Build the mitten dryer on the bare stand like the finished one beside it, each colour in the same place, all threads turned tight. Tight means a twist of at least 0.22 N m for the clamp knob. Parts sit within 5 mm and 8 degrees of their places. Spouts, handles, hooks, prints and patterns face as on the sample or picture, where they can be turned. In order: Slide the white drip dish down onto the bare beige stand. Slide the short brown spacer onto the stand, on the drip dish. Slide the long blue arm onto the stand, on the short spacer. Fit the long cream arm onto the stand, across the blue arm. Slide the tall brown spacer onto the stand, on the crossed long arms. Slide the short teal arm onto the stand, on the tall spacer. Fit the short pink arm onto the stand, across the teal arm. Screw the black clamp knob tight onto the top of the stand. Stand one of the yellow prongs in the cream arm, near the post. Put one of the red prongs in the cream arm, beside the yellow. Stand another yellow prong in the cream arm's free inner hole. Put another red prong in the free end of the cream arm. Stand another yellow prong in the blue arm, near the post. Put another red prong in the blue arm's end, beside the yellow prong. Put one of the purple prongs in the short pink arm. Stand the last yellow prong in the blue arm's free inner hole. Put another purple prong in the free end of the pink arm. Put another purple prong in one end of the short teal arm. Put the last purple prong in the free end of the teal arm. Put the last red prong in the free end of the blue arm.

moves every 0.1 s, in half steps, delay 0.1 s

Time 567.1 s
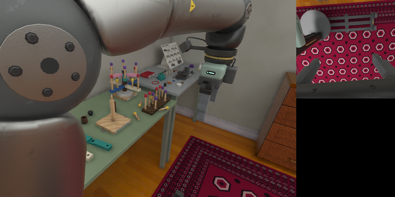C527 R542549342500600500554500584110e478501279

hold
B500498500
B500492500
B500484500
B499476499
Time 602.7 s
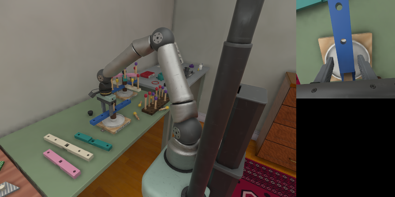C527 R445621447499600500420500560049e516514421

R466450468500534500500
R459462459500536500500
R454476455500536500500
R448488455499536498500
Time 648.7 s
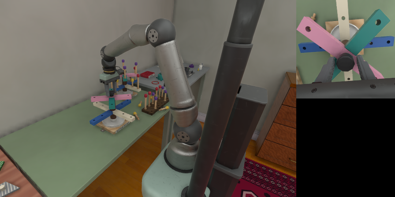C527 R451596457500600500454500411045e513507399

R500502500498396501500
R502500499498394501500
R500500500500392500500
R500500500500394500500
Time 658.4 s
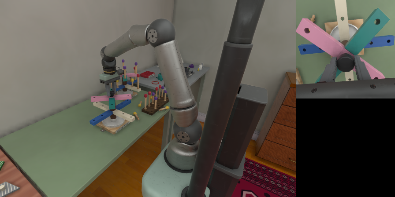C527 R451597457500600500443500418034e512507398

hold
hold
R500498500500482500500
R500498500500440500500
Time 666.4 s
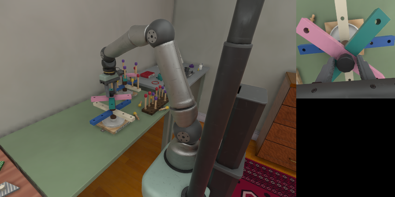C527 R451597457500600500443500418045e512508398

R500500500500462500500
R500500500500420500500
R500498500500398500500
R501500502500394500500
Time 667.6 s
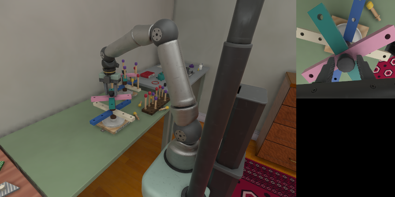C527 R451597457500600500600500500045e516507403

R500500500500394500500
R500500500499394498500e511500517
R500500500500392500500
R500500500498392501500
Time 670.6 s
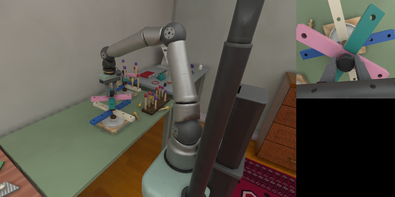C527 R451597457500600500422500437034e526509416

R500502500502606499500
R500502500502606499500
R500502500502608499500
R500502500502608499500
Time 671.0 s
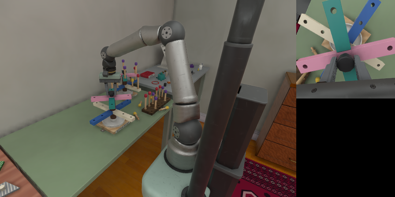C527 R451597457500600500401500514034e523508412

R500502500502606499500
R500502500502606499500
R500502500499606498500
R500502500500606500500
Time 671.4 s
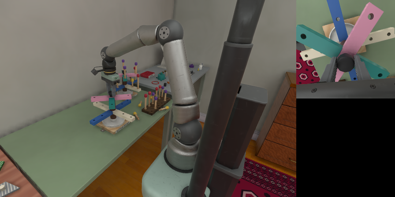C527 R451597457500600500443500582034e521508409

R500502500500608500500
R500502500500608500500
R500502500500606500500
R500502500500606500500
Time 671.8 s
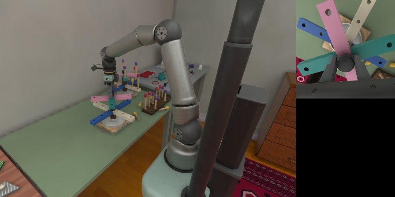C527 R451597457500600500522500597034e519507406

R500502500500606500500
R500502500500606500500
R500502500500608500500
R500502500500608500500
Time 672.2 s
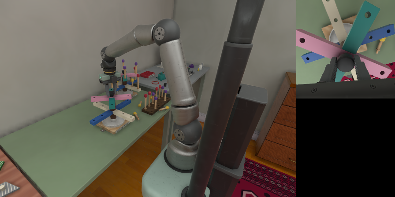C527 R451597457500600500587500550034e517507404

R500502500499606498500
R500502500500606497500
R500502500502606499500
R500502500502608499500e495500497
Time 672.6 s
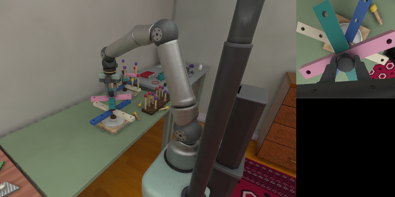C527 R451597457500600500595500470034e515507402

R500502500499608498500
R500502500500606500500
R500502500502606499500
R500502500500608497500
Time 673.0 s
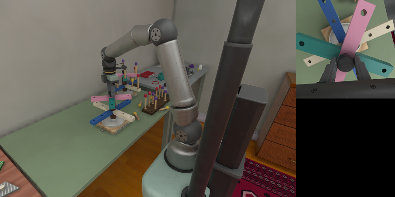C527 R451597457500600500543500410034e514507400

R500502500500608500500
R500502500500606500500
R500502500500604500500
R500502500500570500500
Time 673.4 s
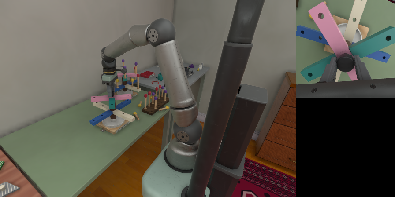C527 R451597457500600500463500407034e512507398

R500502500500526500500
hold
hold
R500502500500500500511
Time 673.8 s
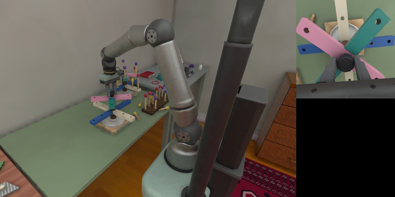C527 R451597457500600500443500418034e511507398

hold
hold
hold
R500500500500482500500
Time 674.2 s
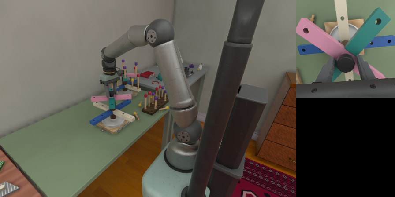C527 R451598457500600500443500418045e511507398

R500500500500440500500
R500498500500406500500
R500498500500394500500
R500500500500392500500
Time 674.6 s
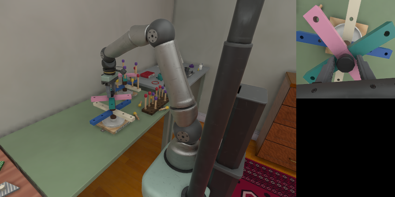C527 R451598457500600500491500400045e513507399

R500500500500392500500
R501500502500392500500
R500500500498392501500
R500500500498394501500
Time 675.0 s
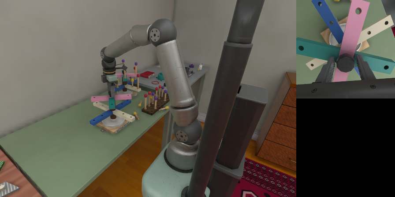C527 R451598457500600500568500427045e515507401

R500500500500394500500
R500500500500392500500
R500500500500392500500
R500500500500392500500
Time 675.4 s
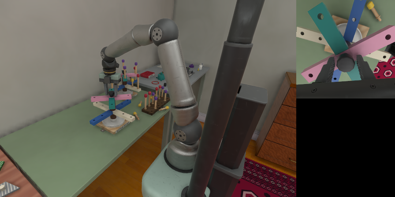C527 R451597457500600500600500501045e516507403

R500500500500392500500e513502516
R500500500499394498500
R501498502500394500500
R500498500500410500500
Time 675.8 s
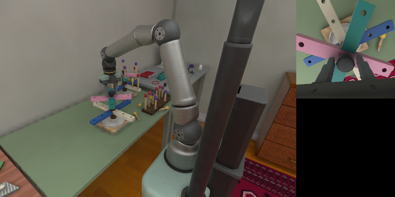C527 R451597457500600500567500575045e519507406

R500500500500452500500
hold
hold
R502498499500500500500
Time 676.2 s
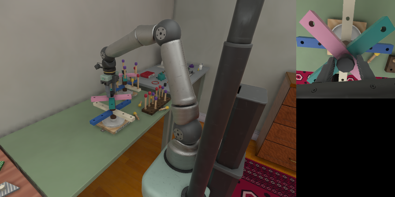C527 R451597457500600500540500592045e519508407

hold
R500500500
R500502500500500500460
R500500500500500500460
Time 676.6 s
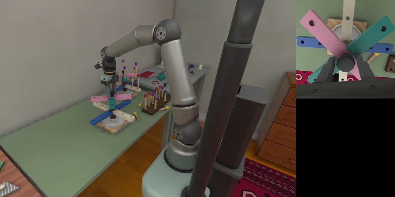C527 R451597457500600500540500592045e519507407

R500500500500500500460
R500498500500500500490
R500498500500516500490
R500500500500554500490
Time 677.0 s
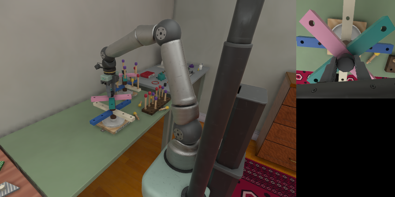C527 R451597457500600500544500590034e519507406

R500500500500586500500
R500500500500596500500
R500500500500598500500
R500500500500598500500
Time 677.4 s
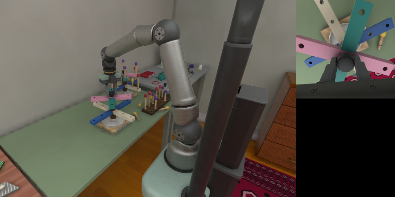C527 R451597457500600500592500540034e517507404

R500500500500598500500
R500500500500600500500
R500500500500588500500
R500500500500562500500
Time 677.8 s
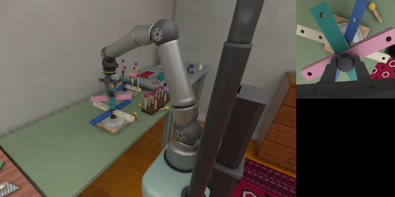C527 R451597457500600500595500470034e516507402

R500500500500542500500
R500500500500536500500
R500500500502534499500
R500500500500486500500
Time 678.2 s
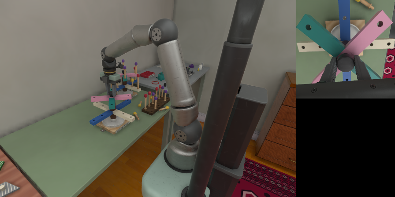C527 R451597457500600500583500444034e515507402

hold
hold
hold
hold
R500500500500544500500
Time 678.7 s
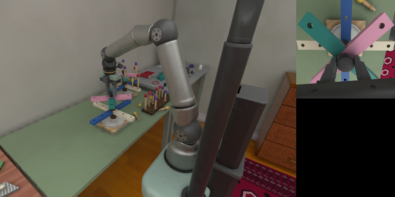C527 R451597457500600500589500454034e515507402

R500500500500584500500
R500500500500562500500
R500500500500522500500
hold
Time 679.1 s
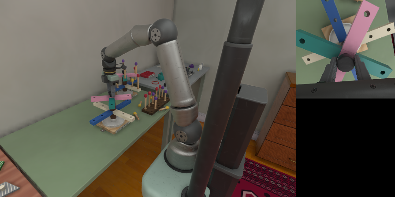C527 R451597457500600500564500423034e514507401

hold
R500500500500548500500
R500500500500586500500
R500500500500562500500
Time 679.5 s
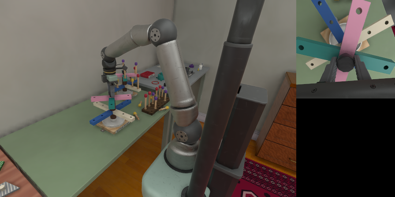C527 R451597457499600500536500407034e514507400

hold
R500500500500506500500
hold
R500500500500510500500
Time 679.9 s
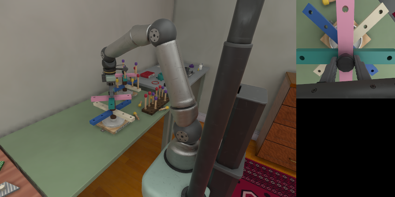C527 R451597457499600500527500404034e514507400

R500500500499548498500
R500500500499582498500
R500500500500562500500
hold
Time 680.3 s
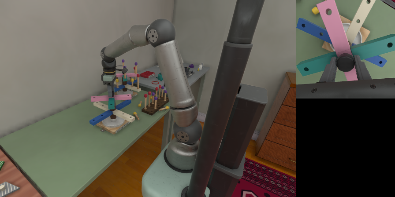C527 R451597457500600500488500401034e512507399

R502500499500506500500
hold
R502500499500504500511
hold
hold
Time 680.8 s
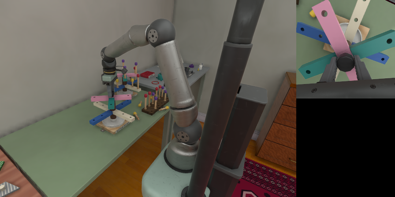C527 R451598457500600500486500401045e513507399

hold
hold
hold
R503476500500498503500
R513452503499496506500
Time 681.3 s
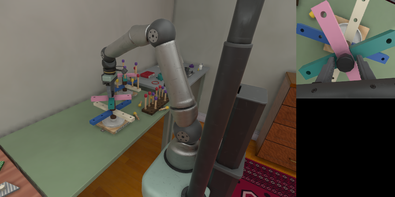C527 R451597457499600499485499401045e514507398

R540452511499492511500
R565468520497490515500
R584486530495488519500
R589502536495488519500
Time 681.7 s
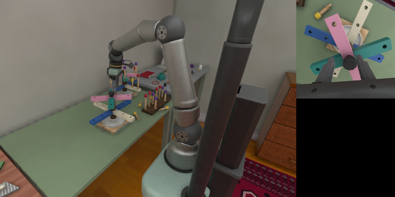C527 R461588460490599498492497400045e525503395

R590516541495488519500
R588524542496486521500
R585528542498486520500
R584532543498488520500
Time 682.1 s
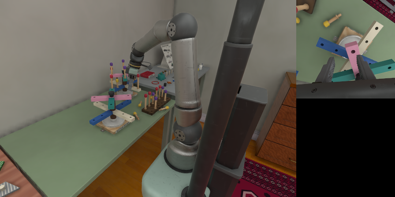C527 R481592469474596493503493400045e531502397

R582536544495488519500
R582536547495486519500
R580538546498486520500
R579542544498486520500
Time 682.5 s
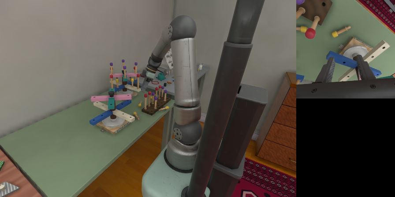C527 R500600479461591487513492401045e531506409

R578544545496486521500
R576546547496486521500
R575546545498488520500
R573548546498488520500
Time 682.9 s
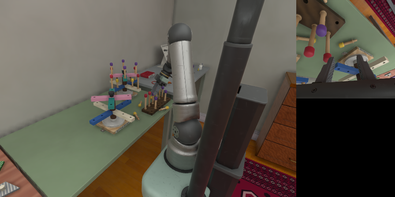C527 R517610489448583480525492403045e535514428

R573550546496486521500
R573554546496486521500
R569556544498488520500
R566556544497488518500
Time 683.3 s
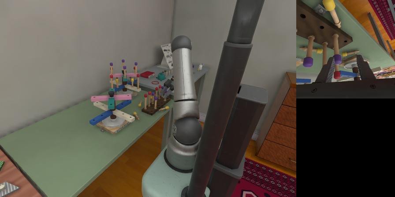C527 R534621500438573472536495407045e545530448

R564560544497488518500
R557564539498488520500
R536556525498490517500
R513544513499494511500
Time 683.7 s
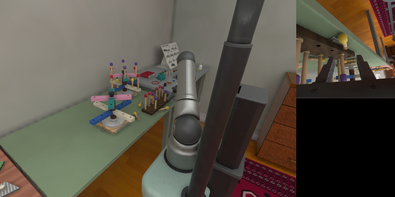C527 R547635509431563464545499411045e557551462

R502524506
hold
R500500500500500500500
hold
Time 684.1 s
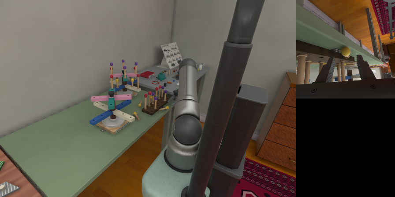C527 R548639510430560462547500412045e558554463

R497502497
R484512490500498500500
R469524484
R464528480500496500500
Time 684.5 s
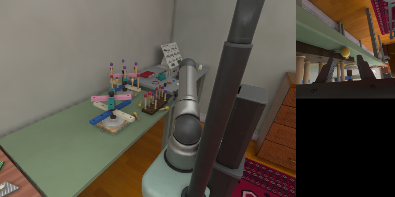C527 R546641508430560462548500412045e556554463

R471524483
R484514490
R495504497
hold
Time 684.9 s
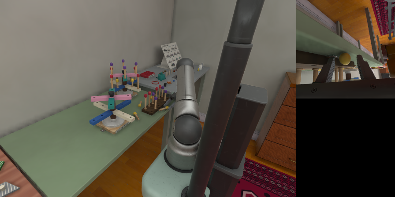C527 R540645506430560461549500413045e554554463

hold
R500500500500500500460
R500500500500500500460
R500500500500500500467
hold
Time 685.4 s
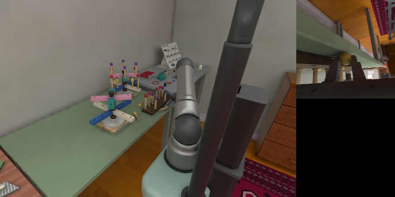C527 R540645506430560461549500413021e554554463

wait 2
R497466497
R494432489
R486412476
R475408463
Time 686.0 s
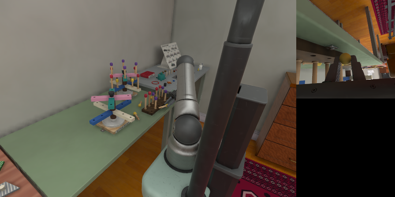C527 R539635504430560461549500413021e552544458

R464412455
R454418450500500497500
R447426450504500486500
R441434452508502475500
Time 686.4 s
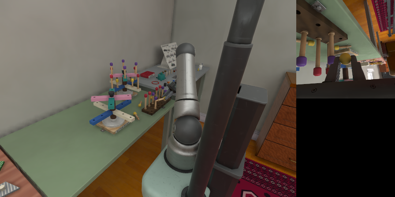C527 R531616493432562462548500413021e545526443

R436438456510506468500
R435442460512506467500
R430444464512506467500
R425446468512506467500
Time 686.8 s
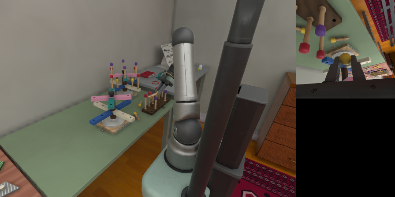C527 R518604485445578469545497411021e537513426

R422448473512506467500
R417452477512506467500
R415456481512506467500
R412458484512506467500
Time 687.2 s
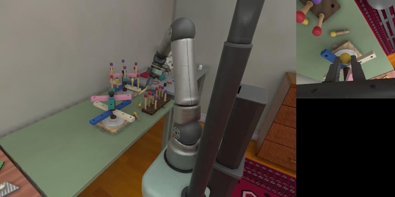C527 R498591478469593481539494408021e531504405

R409460489512506467500
R410464490512506467500
R407468493512506467500
R405472494514506466500
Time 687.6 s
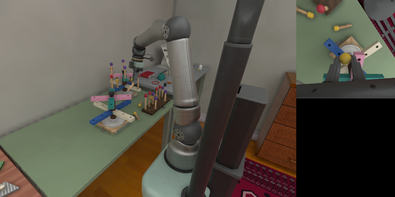C527 R478583475493599491533493406021e522506403

R404480495514506466500
R402488497512508467500
R402498497512508467500
R405510494512506467500
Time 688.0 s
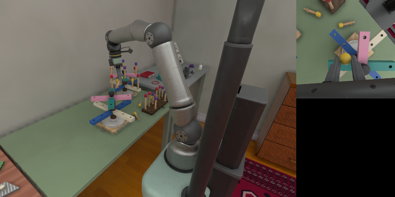C527 R456579474519598500526495404021e502515408

R412530489512506467500
R419550486512506467500
R439570482514506466500
R461582480512504467500
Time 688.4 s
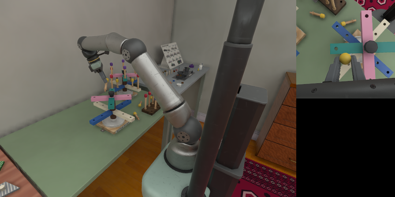C527 R439585472541591507522498402021e485528411

R480580485506502479500
R492570491502502493500
R500540497
R500512500500500500500
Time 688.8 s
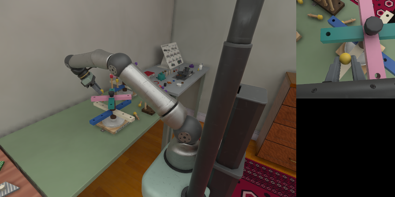C527 R433603469556582511519500402021e473540410

hold
hold
R500504500
R499510498497500500500
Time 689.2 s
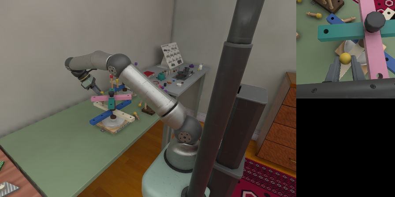C527 R433604469556582511519500402021e473540411

R499514498e502504509
R500516500
R500518500
R500520500
